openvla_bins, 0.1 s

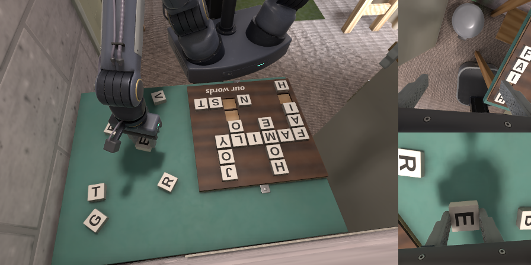R -152 24 610, -1 48 88, -98 -20 9, 41. L 505 -188 536, -1 48 88, -92 33 -20, 110. Base. Camera 615, 1 -48 -88

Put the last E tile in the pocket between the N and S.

141 120 132 128 116 107 76 128 128 128 128 128 128 255 128 128 128
